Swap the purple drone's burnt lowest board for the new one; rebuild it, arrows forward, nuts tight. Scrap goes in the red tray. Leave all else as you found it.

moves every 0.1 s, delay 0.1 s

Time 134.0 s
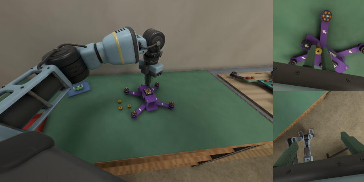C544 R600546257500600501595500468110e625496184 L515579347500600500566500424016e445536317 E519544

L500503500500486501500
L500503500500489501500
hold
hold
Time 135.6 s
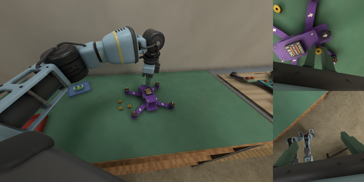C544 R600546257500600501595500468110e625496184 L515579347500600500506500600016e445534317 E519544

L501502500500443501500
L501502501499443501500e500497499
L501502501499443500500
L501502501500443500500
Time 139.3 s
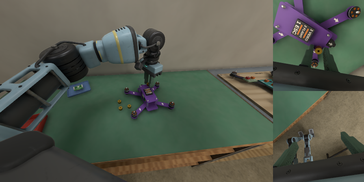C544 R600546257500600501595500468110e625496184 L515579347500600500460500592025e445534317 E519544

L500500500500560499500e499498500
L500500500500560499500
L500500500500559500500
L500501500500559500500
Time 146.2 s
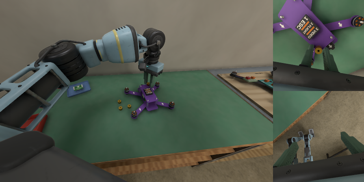C544 R600545257500600501595500468110e625496184 L515579347500600500441501581025e445533316 E519544

L500500500500559500500
L500500500500559500500
L500500500500559500500
L500500500500559499500
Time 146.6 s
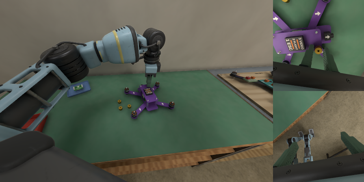C544 R600545257500600501595500468110e625496184 L515579347500600500526500597025e445534317 E519544

L500500500500559499500e500498500
L500500500501559499500
L500500500501559500500
L500501500500559500500
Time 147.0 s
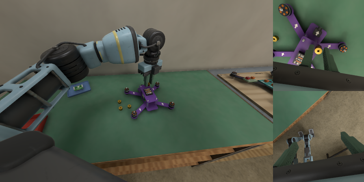C544 R600546257500600501595500468110e625496184 L515579347500600500591500542025e445535317 E519544

L500500500500559500500
L500500500500559500500
L500500500500559499500
L500500500500559499500
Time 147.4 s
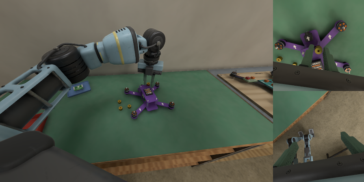C544 R600546257500600501595500468110e625496184 L515579347500600500590500457025e446535317 E519544

L500500500500546500500
L500500500500522500500
L500500500500506500500
L500500500
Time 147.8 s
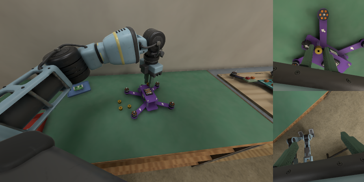C544 R600546257500600501595500468110e625496184 L515579347500600500556500417025e446536317 E519544

hold
L500500500500499500489
hold
hold
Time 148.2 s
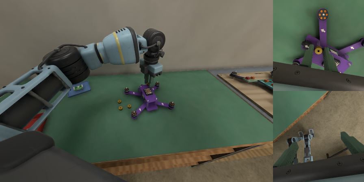C544 R600546257500600501595500468110e625496184 L515579347500600500556500417018e446536317 E519544

hold
L500500500500487500500
L500500500500464500495
L500500500500447500500
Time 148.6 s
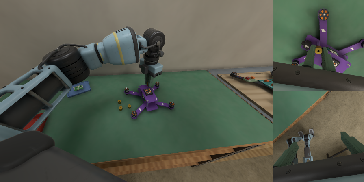C544 R600546257500600501595500468110e625496184 L515579347500600500568500426017e446536317 E519544

L500500500500442501500e501497500
L500500500500441501500
L500500500500441501500
L500500500500441501500
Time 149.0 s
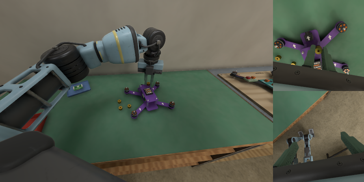C544 R600545257500600501595500468110e625496183 L515578347500600500600500504017e445534317 E519544

L500500500500441500500
L500500500500441500500
L500500500499441501500e500496499
L500500500499441501500
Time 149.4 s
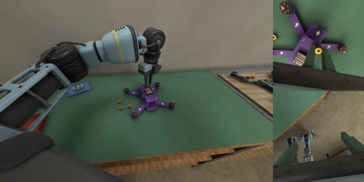C544 R600545257500600501595500468110e625496184 L515578347500600500561500579017e445534316 E519544

L500500500500441500500
L500500500500441500500
L500500500499441501500
L500500500499441501500
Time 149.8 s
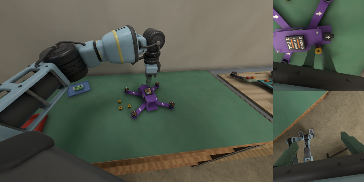C544 R600546257500600501595500468110e625496184 L515579347500600500478500598017e445533316 E519544

L500500500500440501500
L500500500500441500500
L500500500500441500500
L500500500500440500500e500495500
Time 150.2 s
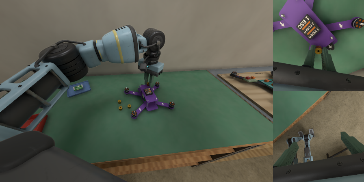C544 R600546257500600501595500468110e625496184 L515579347500600500411500545017e445533316 E519544

L500500500499441501500
L500500500499441501500
L500500500500441501500
L500500500500441501500
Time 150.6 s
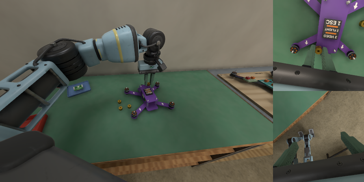C544 R600546257500600501595500468110e625496184 L515579347500600500409500459017e445532316 E519544

L500500500500441501500
L500500500500441501500
L500500500499441501500
L500500500499454500500
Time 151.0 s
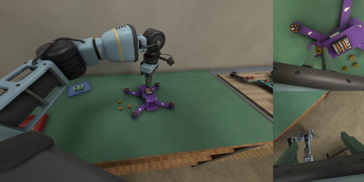C544 R600546257500600501595500468110e625496184 L515579347500600501473501404017e445531316 E519544

L500500500500477500500
hold
hold
L500500500500500500510
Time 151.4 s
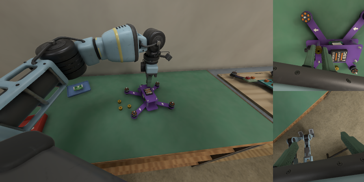C544 R600546257500600501595500468110e625496184 L515579347500600500504500400017e445531316 E519544

L500500500500500500508
L500500500500504500500
L500500500500524500500
L500500500500546500500e500499500
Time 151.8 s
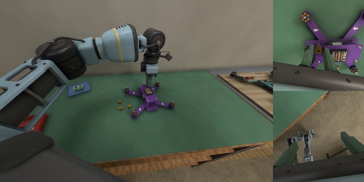C544 R600546257500600501595500468110e625496184 L515579347500600500497500400025e445531316 E519544

L500500500500557500500
L500500500500559499500
L500500500500559499500
L500500500500560499500
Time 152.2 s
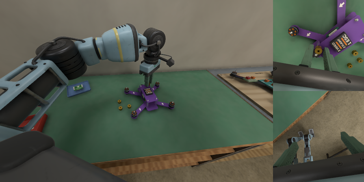C544 R600545257500600501595500468110e625496184 L515579347500600500424500435025e445531316 E519544

L500500500501559500500
L500500500501559500500
L500500500500559500500
L500500500500559499500
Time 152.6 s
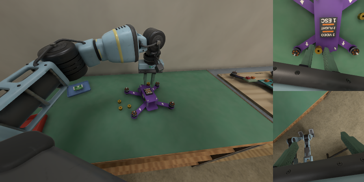C544 R600545257500600501595500468110e625496184 L515579347500600500402500518025e445533316 E519544

L500500500500559499500
L500500500500559499500e500499500
L500500500500559500500
L500500500501559499500
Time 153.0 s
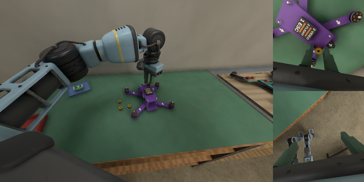C544 R600546257500600501595500468110e625496184 L515579347500600500451500587025e445533316 E519544

L500500500500559499500
L500500500500559500500
L500500500500559500500
L500500500500559499500
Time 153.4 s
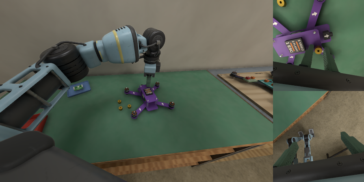C544 R600546257500600501595500468110e625496184 L515579347500600500536500593025e446534317 E519544

L500500500500559499500
L500500500501559499500
L500500500501559500500
L500500500500559500500
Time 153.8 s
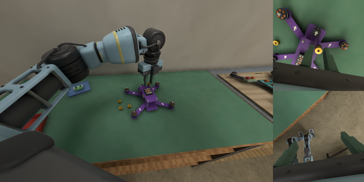C544 R600546257500600501595500468110e625496184 L515579347500600500595500532025e445535317 E519544

L500500500500559500500
L500500500500559499500e499498500
L500500500500559499500
L500500500500555500500
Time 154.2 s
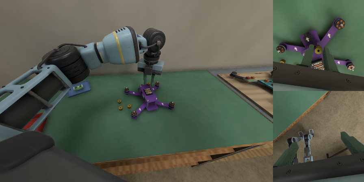C544 R600546257500600501595500468110e625496184 L515579347500600500585500447025e445535317 E519544

L500500500500535500500
L500500500500513500500
hold
hold
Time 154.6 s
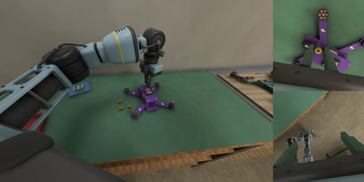C544 R600546257500600501595500468110e625496184 L515579347500600500556500417025e446535317 E519544

L500500500500500500489
hold
hold
L500500500500500500495
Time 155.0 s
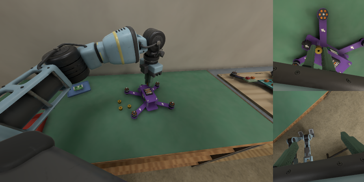C544 R600546257500600501595500468110e625496184 L515579347500600500556500417017e446535317 E519544

L500500500500486500500
L500500500500463500500
L500500500500447500500
L500500500500442501500
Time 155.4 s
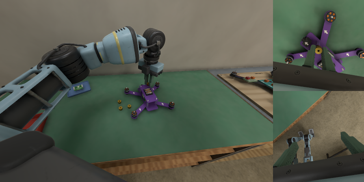C544 R600546257500600501595500468110e625496184 L515579347500600500587500451017e445535317 E519544

L500500500500441501500
L500500500500441501500
L500500500500441500500
L500500500500441500500e499497500
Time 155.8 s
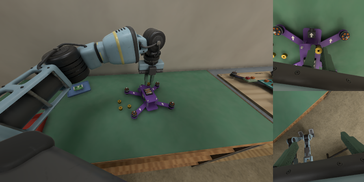C544 R600546257500600501595500468110e625496184 L515579347500600500593500536017e445535317 E519544

L500500500499441501500
L500500500499441501500
L500500500500441500500
L500500500500441500500
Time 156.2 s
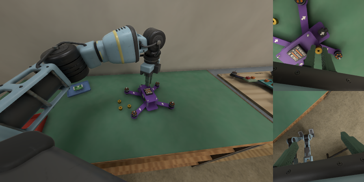C544 R600545257500600501595500468110e625496184 L515578347500600500532500595017e445534317 E519544

L500500500499441501500
L500500500499441501500e500495499
L500500500500441500500
L500500500500441500500
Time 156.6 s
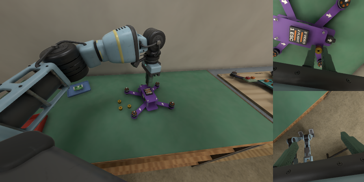C544 R600546257500600501595500468110e625496184 L515579347500600500447500585017e445533316 E519544

L500500500500441501500
L500500500499441501500
L500500500500441500500
L500500500500441500500
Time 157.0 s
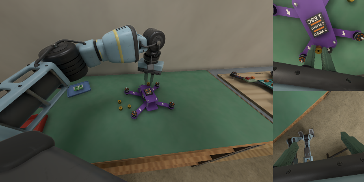C544 R600546257500600501595500468110e625496184 L515579347500600500401500514017e445533316 E519544

L500500500500441501500
L500500499499440501500
L500500500499440500500
L500500500500441500500e500494500
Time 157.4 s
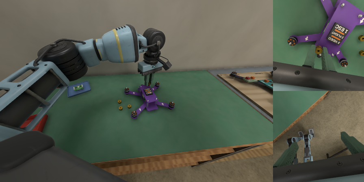C544 R600546257500600501595500468110e625496184 L515579347500600500427500432017e445532316 E519544

L500500500500442501500
L500500500499441501500
L500500500499454500500
L500500500500477500500
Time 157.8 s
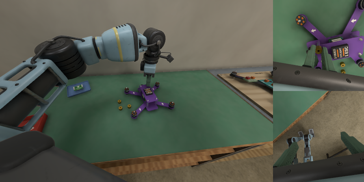C544 R600546257500600501595500468110e625496184 L515578347500600500498500400016e445530316 E519544

hold
hold
hold
L500500500500500500510
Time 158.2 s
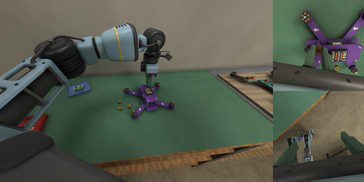C544 R600546257500600501595500468110e625496184 L515578347500600500504500400016e445530316 E519544

L500500500500500500509
hold
hold
L500500500500513500500
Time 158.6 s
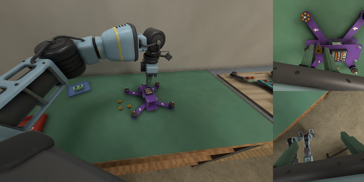C544 R600546257500600501595500468110e625496184 L515578347500600500504500400025e445530316 E519544

L500500500500534500500
L500500500500550500500
L501500500500555499500
L501500500500555499500
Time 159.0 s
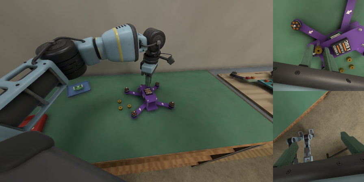C544 R600546257500600501595500468110e625496184 L515578347500600500443500418025e445531316 E519544

L500500500500556499500
L500500500501556500500
L500500500501556500500
L500500500500555500500
